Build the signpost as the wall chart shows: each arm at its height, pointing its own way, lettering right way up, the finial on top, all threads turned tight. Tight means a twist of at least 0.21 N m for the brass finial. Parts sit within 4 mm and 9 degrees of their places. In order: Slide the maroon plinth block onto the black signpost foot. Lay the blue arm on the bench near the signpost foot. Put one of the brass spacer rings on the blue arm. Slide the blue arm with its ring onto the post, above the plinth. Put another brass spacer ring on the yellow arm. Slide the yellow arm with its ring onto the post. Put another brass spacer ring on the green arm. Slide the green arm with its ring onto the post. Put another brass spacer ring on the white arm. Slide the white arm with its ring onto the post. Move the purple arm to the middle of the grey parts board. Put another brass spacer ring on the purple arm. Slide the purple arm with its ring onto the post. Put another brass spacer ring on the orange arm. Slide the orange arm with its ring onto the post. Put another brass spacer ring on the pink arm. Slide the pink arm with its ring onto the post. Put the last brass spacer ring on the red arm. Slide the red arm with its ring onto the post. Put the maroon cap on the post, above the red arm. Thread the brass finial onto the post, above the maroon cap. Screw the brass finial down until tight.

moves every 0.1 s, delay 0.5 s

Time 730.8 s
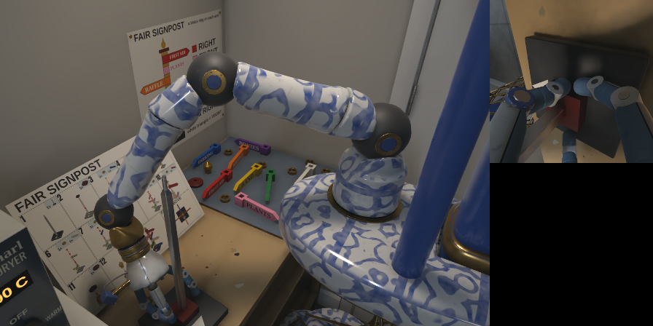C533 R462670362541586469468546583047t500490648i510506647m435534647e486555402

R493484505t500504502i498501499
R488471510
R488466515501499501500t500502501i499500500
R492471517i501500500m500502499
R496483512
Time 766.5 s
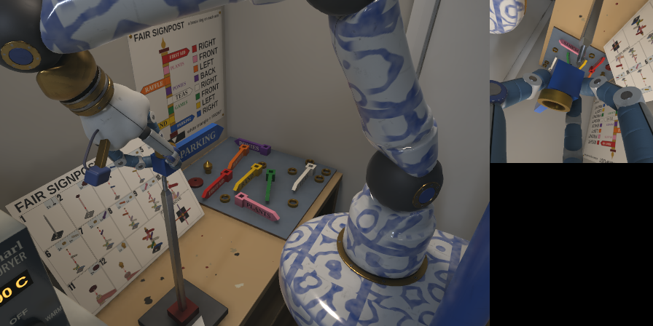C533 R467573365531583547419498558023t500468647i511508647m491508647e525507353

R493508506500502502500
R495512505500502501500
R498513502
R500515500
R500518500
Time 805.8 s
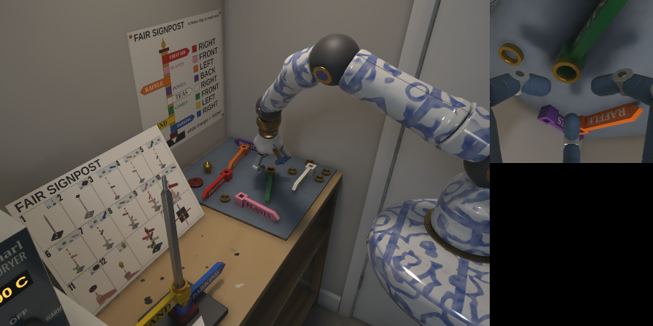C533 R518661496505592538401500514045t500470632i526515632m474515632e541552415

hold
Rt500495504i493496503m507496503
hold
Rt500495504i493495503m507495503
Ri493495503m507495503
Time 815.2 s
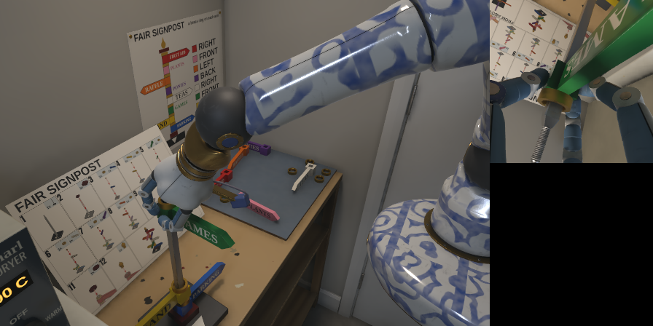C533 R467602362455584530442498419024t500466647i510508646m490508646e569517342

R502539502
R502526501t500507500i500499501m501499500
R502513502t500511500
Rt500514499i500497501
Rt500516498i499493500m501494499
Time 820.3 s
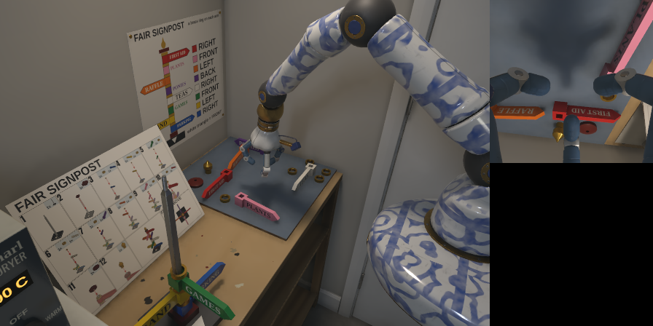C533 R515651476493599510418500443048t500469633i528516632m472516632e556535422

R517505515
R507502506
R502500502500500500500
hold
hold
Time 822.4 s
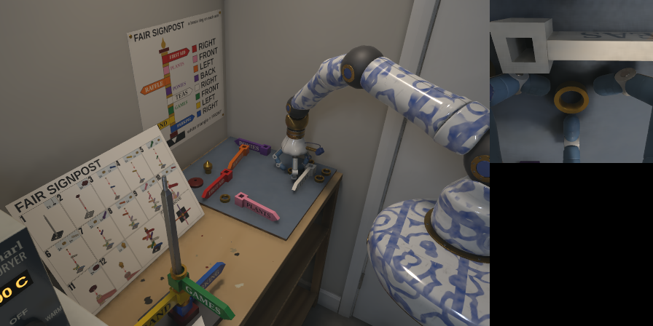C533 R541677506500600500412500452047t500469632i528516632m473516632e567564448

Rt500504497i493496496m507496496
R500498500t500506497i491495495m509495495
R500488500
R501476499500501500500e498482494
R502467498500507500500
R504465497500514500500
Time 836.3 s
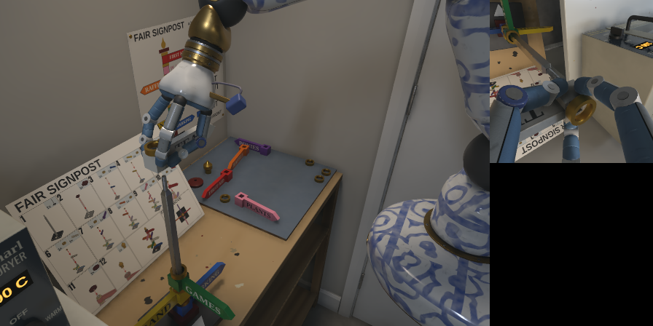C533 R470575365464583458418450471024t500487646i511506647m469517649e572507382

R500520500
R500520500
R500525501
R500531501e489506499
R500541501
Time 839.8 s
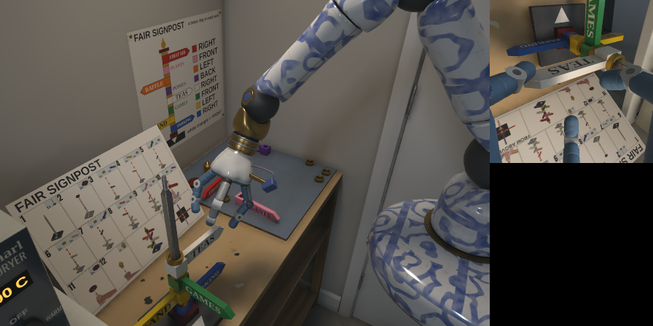C533 R486622388463585463416453473073t500452647i534520640m461523647e566512395

R532510562509507491500e493506508
R532512561509507491500
R532512560509507491500
R533513561509507491500
R534514561508507491500
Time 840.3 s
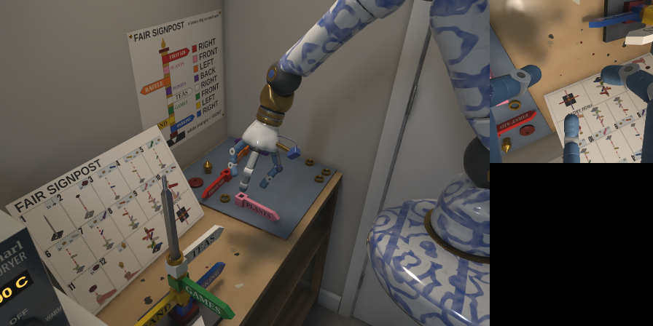C533 R503623421471594481408467477067t500458644i536521644m465521644e571510399

R535515559508507491500
R537515558508507492500
R538515558508506492500e489520521
R540515557507506491500
R540515555507506491500
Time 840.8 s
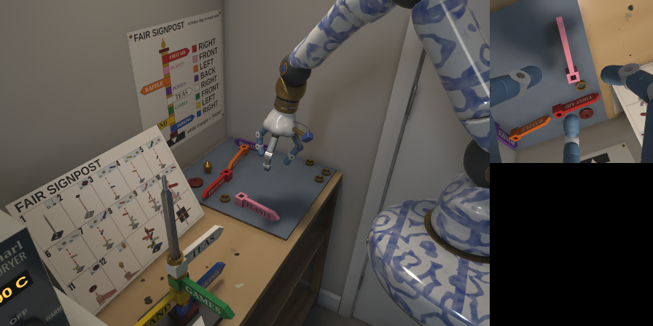C533 R520630453484599498402484485067t500458644i536521644m465521644e567515406

R540515552507506492500
R537513545506505493500
R528510534505504495500
R519507522503502496500
R510503511
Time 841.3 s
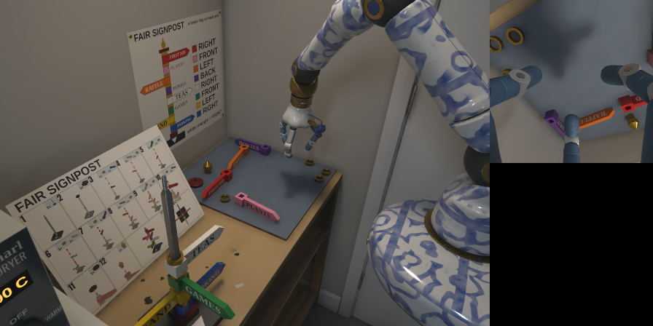C533 R539637484499599510400500495067t500458644i536521644m465521644e562525418

hold
hold
R499500500501500500500
hold
R500500500
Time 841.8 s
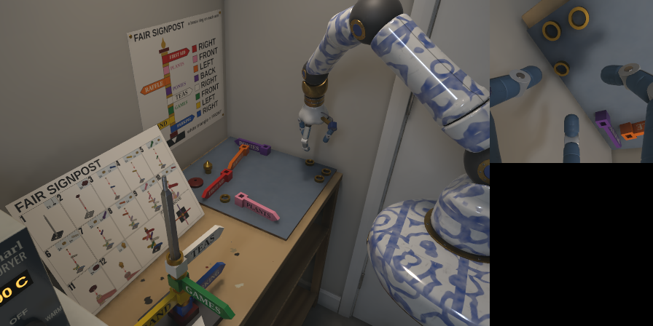C533 R556644505511598518401510504067t500458644i536521644m465521644e562535429

hold
B503501500
B510502500
B518504500
B524506501
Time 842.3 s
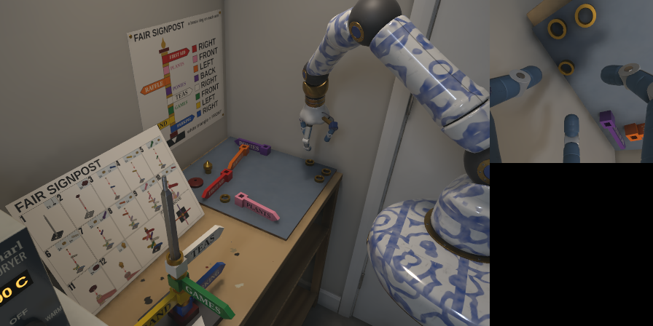C533 R556644506512598519401511504067t500458644i536521644m465521644e562535429

B530507501
B535508501
B539510501
B541510501
B543510501
B543510501
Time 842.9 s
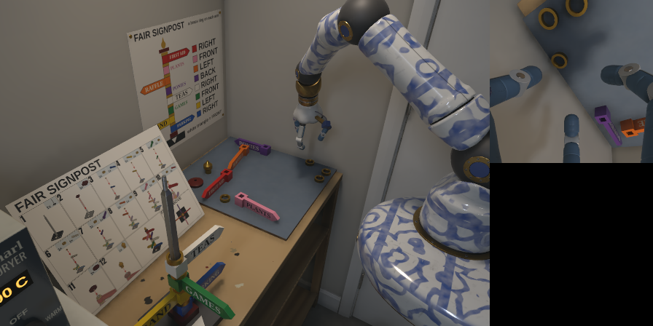C533 R548644508512598519401511504067t500458644i536521644m465521644e552535432

B541510500
B538510501
B534509501
B529507501
B523505500
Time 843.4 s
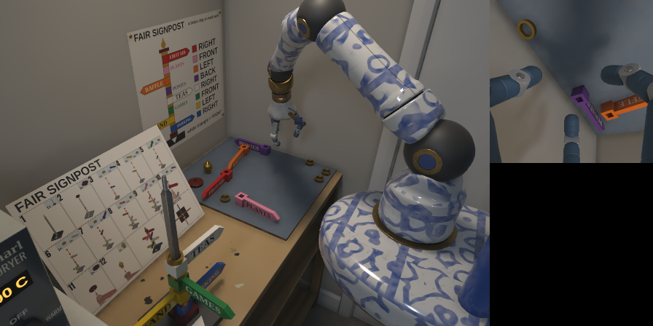C533 R530644514511598519401511503067t500458644i536521644m465521644e535535437

B516504500
B509502500
hold
hold
hold
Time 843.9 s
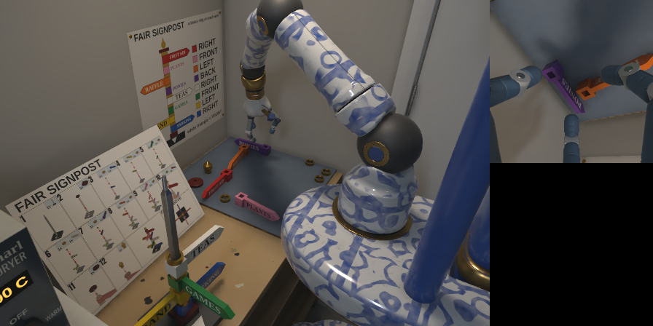C533 R510644519512597519401511503067t500458644i536521644m465521644e516535443

hold
hold
R500501502
R497505510
R494510521
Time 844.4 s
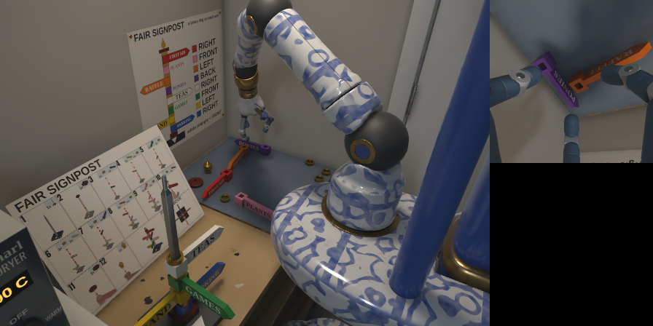C533 R506644521512598519401511503067t500458644i536521644m465521644e512535444

R491517536
R488522546
R487524550
R488523548
R491518537501501501500
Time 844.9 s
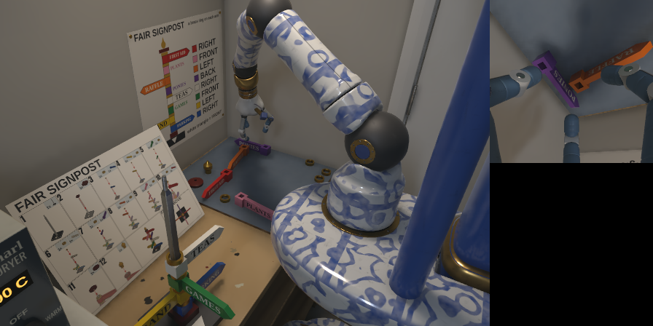C533 R506645522512598519401511503067t500458644i536521644m465521644e512537446

R495512524
R497506512
R499502505
hold
hold
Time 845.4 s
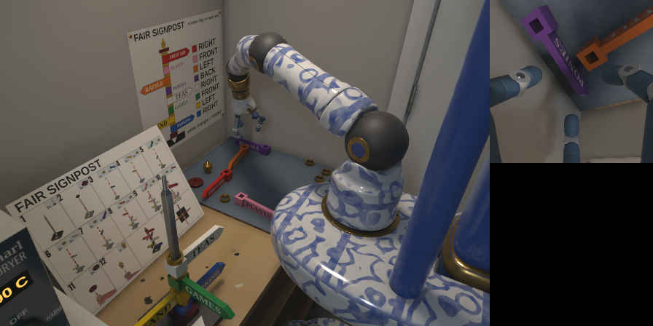C533 R500655545512598518401512503067t500458644i536521644m465521644e515564462

hold
hold
Rt500513503i492495503m507495503
Rt500510505
Rt500511504i491495502m508495503
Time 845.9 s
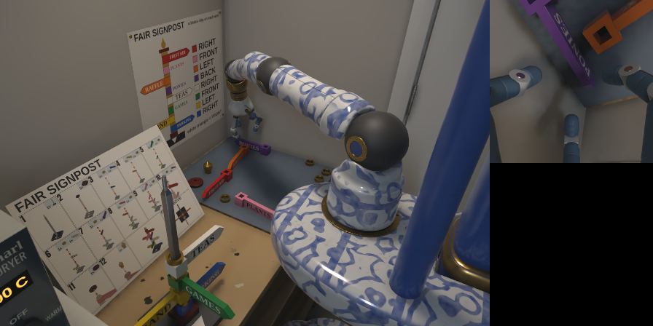C533 R498659551512598518401511504067t500458644i536521644m465521644e519576466

Rt500516500m509495502
Rm510495501
Rm511494499
Rm509495498
hold
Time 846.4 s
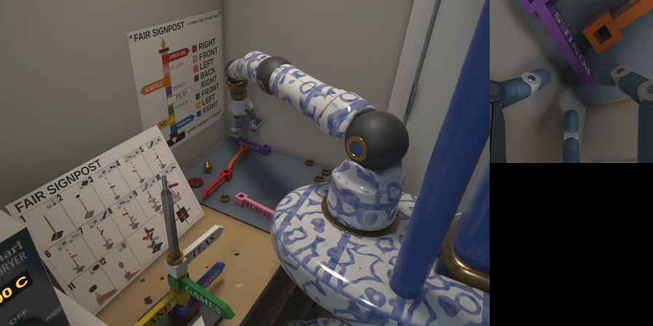C533 R498658551512598519401511504052t500468648i530517647m470517647e519576466

hold
R502507502m501499500
R503516504
R503523504
R501525502501499500500
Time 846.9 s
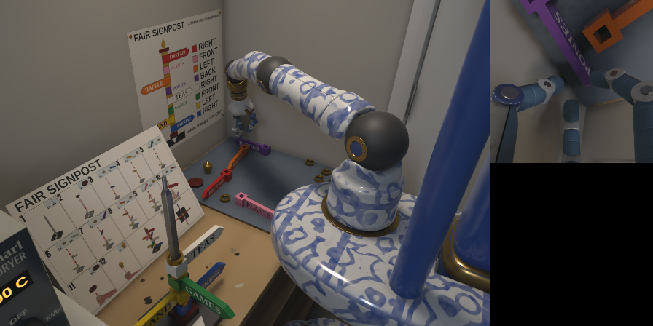C533 R498658551512598519401511504028t500483647i526515647m484509647e519576466

R499521499
R498514498
R499507498
hold
hold
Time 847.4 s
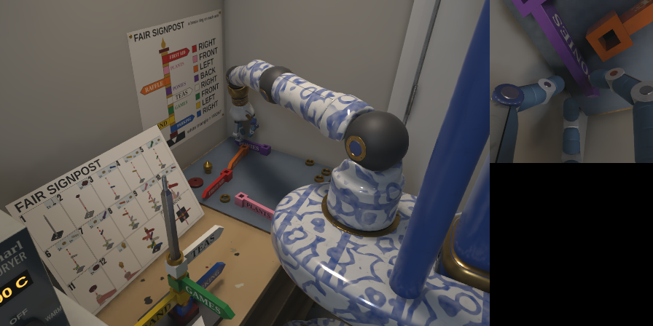C533 R499665552512598519401511504027t500483647i526515647m485509646e521582468

hold
hold
R500500500i492496502
hold
Ri492495502
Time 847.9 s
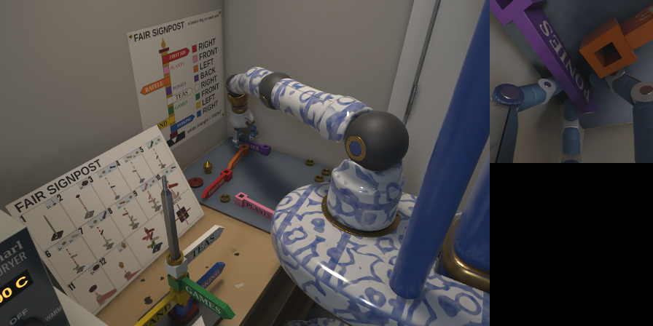C533 R499671552512597520401511504027t500483647i526515647m485509646e521586467

Ri489494499
Ri489494498
Ri491495497
Ri487492495m501501500
Rt500500499i486492494m503502500
Ri487492494m504503500
Rt500501498m507504499
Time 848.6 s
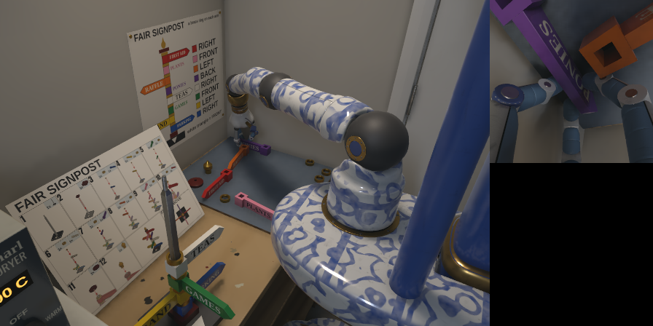C533 R499671552512597520401511504021t500483647i517510649m485509646e521586467

Rt500503499m508505499
Rt500504499m510506498
R500498500
R500489500
R500478499500501500500
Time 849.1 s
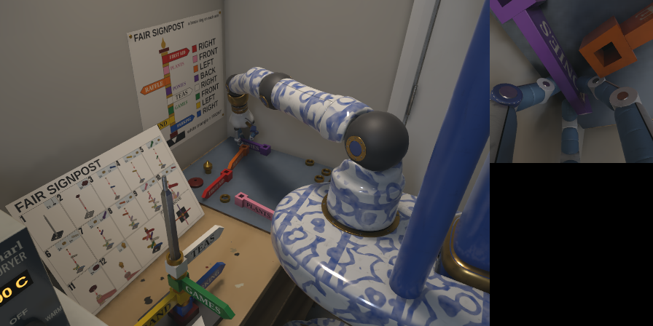C533 R499671552512597520401511504018t500482647i512507649m483507647e521586467

R502469493500503500500
R504467485500506500500
R508472474500510500500
R512481463499515499500e480452475
R516491451499520499500e478456469
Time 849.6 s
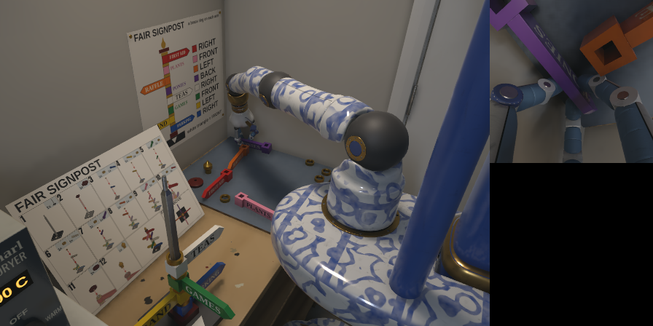C533 R499669552512597520401511504017t500483646i514507650m487511647e521585467

R518498444499523499500
R518505444499522499500
R516511451499520499500
R512514466499514499500
R507514480499509499500
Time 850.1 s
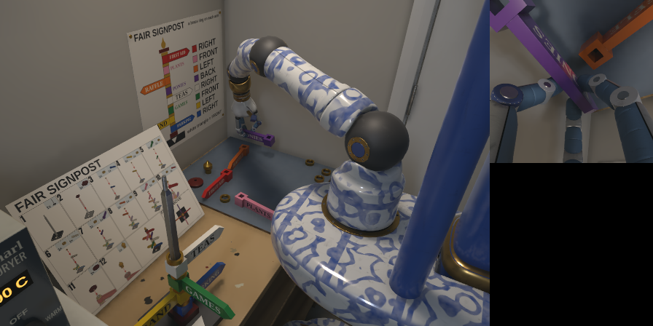C533 R503655539514597518403511521017t500483646i514507650m487511647e511556456

R504509491
hold
hold
R500500500
R500501500499501501500
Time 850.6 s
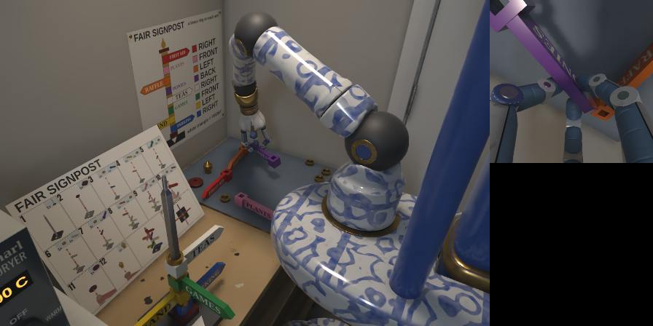C533 R511658516519597513414510550017t500483646i514507650m487511647e506546446

R501506501496503509500
R503511502492505516500
R504516503492506518500
R503518502494505515500
R501517501497503509500
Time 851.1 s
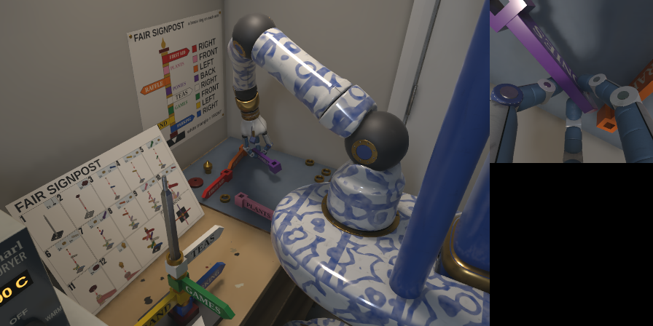C533 R512661514520597511416511553017t500483646i514507650m487511647e505547446

R500513500
hold
R500502500500500501500
hold
hold
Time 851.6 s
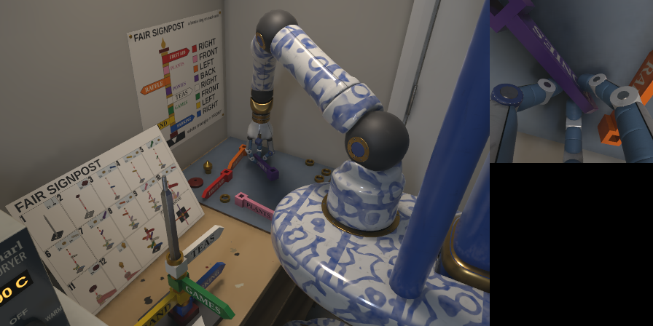C533 R512668514498600499420498559017t500483646i514507650m487511647e518547457

Rt500499501i505503500m497497500
Ri508505499m495494499
Rt500498502i508505499m494493499
Rt500499501i510506500m498498500
Rt500500499i508505500m501502500
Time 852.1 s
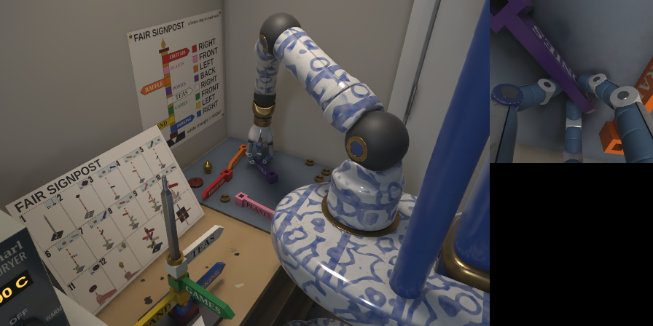C533 R512671515495600499420497560017t500483646i514507650m487511647e520549460

Rt500501499i505503499m503504501
Ri502502498
Rm501501500
hold
hold
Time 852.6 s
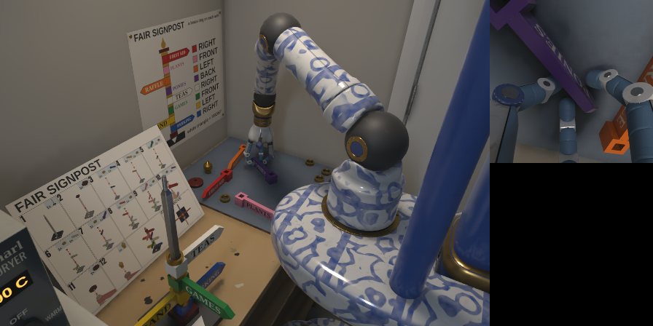C533 R512671515495600499420497560027t500482648i525513649m482505646e520549460

R502489501t500481496i506503493m488507486
R505478501t500483490i501500486
R511470500500499500500t500490486i499500487e504480491
R518470498500498499500i500501495
R528477496500497499500t500498498i499500497
R538487492499495499500
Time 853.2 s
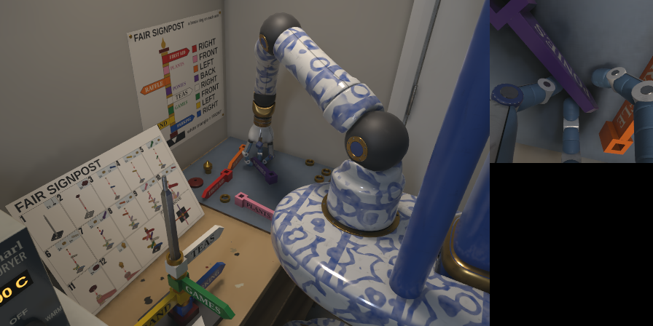C533 R512671514495600499420497560029t500482647i528516647m485508646e520549460

R548497487499493499500t500500499
R555502482500492498500t500501500i498499499m502499499
R558504476500491498500t500502498i501500500m500501500
R557504473500491498500i501500500
R551504472500492498500m499501500
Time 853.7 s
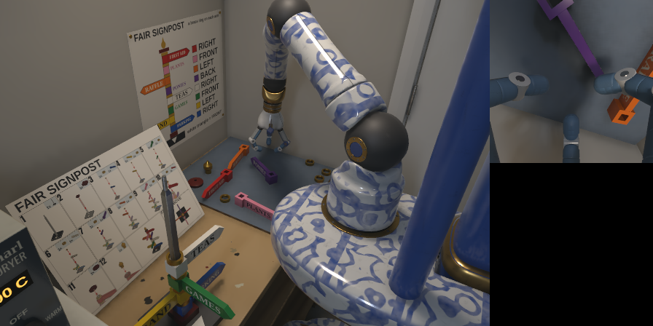C533 R522658514496600500418497557048t500467635i527516634m473515633e524539456

R543504473500492498500m499500500
R532503479500494499500e518493499
R521502486500496499500e510496499
R510501493e504498500
hold
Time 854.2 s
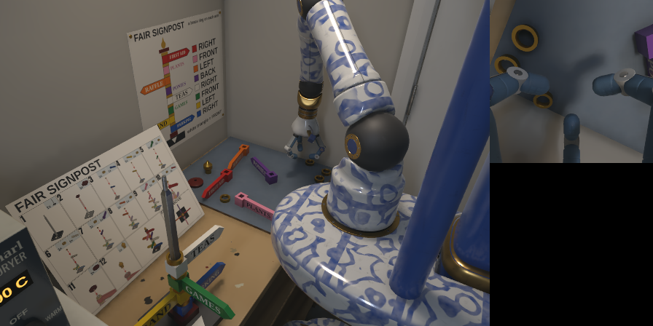C533 R550659503498600499410499544047t500468633i527516632m473516633e540531457

R500500499
hold
R500501500
R500510500
R500521500
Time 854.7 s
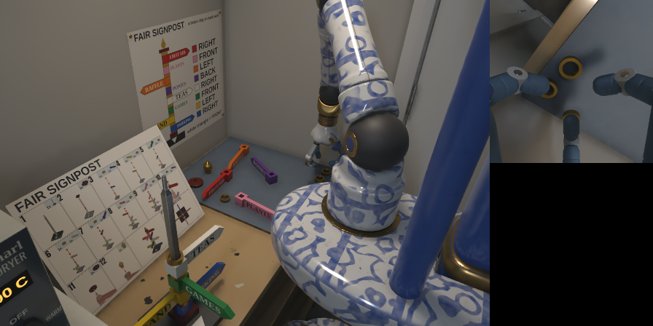C533 R563660495500600500407500536048t500468633i527516632m473516632e549527457

R501531500
R501535500
R501530500
R500521500
R499511500
hold
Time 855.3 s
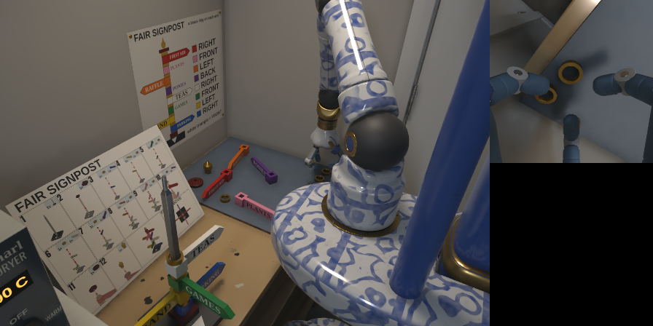C533 R563666495500600499407500536048t500468633i527516632m473516632e550532461

hold
Rt500502500i498499500m502499500
Rt500508500i493496500m507496500
Rt500511500i490495500m510495500
Rt500510501i490495501m510495501
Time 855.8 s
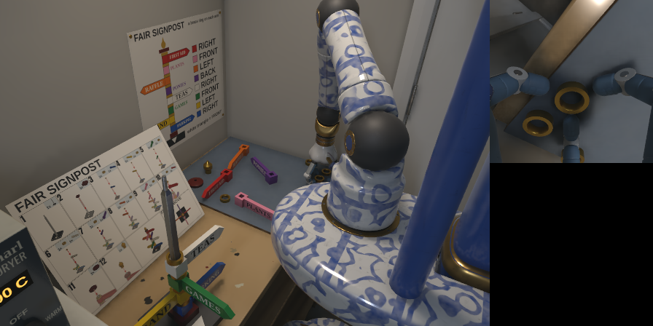C533 R563677495500600500407500536047t500468632i527515632m473515632e553539466

Rt500504500i496498500m504498500
Rt500498500i501500500m500499500
Rt500500498i497498497m503498497
Rt500503497i493496496m507496496
R501499499t500505497i491496495m509496495
R500489500t500505498i492496496m508496496
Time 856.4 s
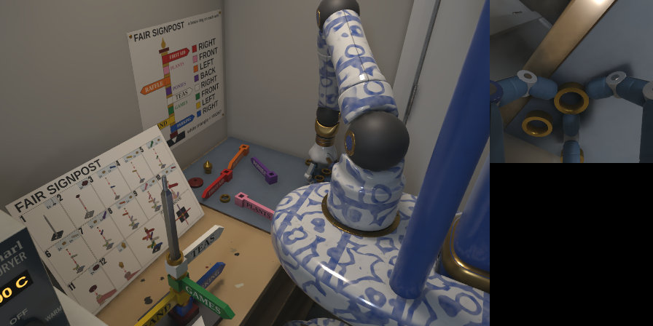C533 R563677495500600500407500536029t500477633i519511633m481511633e553539466

R499478500500501500500
R495468501500505500500
R490466501500509500500
R482474502500516500500
R474486503499522500500
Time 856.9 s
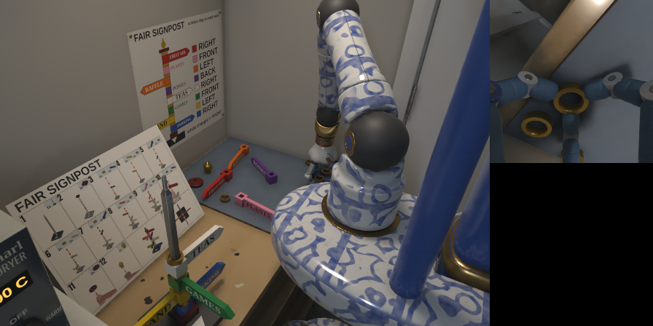C533 R563677495500600500407500536027t500477631i518510631m482510631e553539466

R464494503499531500500e459503490
R457497502500538500500
R451497499500541500500
R450498497500542500500
R453498495500540500500
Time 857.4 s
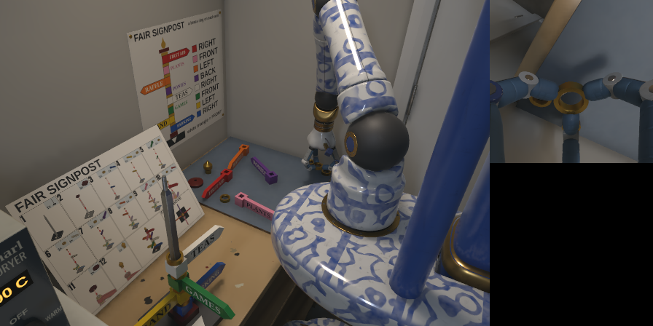C533 R559664495500600500412500548027t500478631i518510631m482510631e547529458

R459498494500536500500
R470498494500527500500
R480499496500518500500
R490499498500509500500
hold
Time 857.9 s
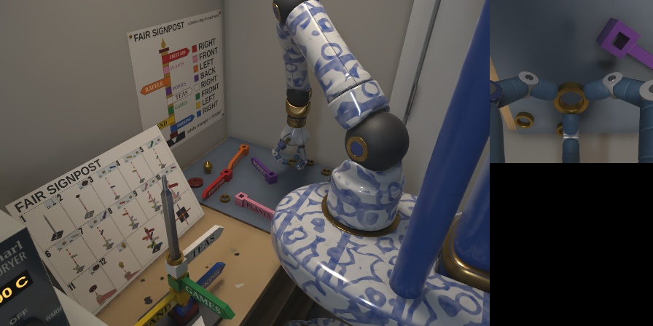C533 R536661495500600500461500592027t500478631i518510631m482510631e524532451

hold
hold
R500511501
R500520501
R500523500e498515510
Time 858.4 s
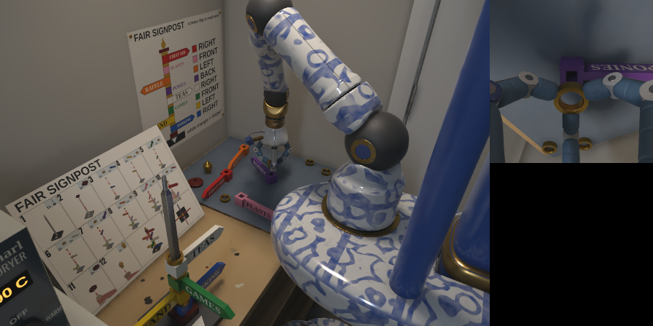C533 R522661492501600500504500600027t500478631i518510631m482510631e512534443

R501518499e498512508
R500510499e499507505
R500504500e500502502
hold
hold
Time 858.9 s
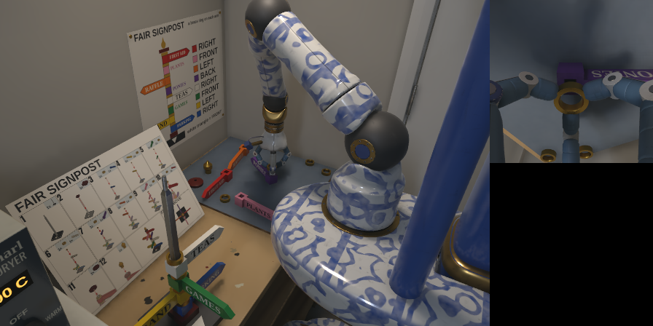C533 R522667493501600499504501600027t500478631i518510631m482510631e511539447

Rt500503498i495497497m506497497
R500500500t500501499i498499499m502499499
Rt500499500i501500500m499500500
R500497500t500499500i501501500m499501500
R500487500499500500500t500498500i502501500m499501500
R499478501497500498500t500498500i502501500m498501500
R497479501490500495500t500494500i505503500m495503500
R496486502482500491500t500494501i506504501m494504501
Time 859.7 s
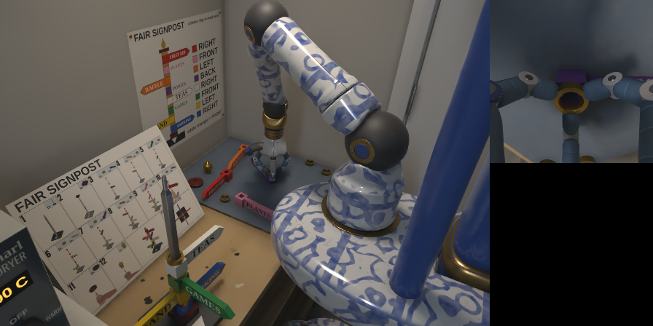C533 R522670493500600500504500600027t500477631i519510631m482510631e511541448

R496492503473500486500m495504501
R495494503469500484500
R497496502473500486500
R499498501481500490500
R500499499489501494500m499500500
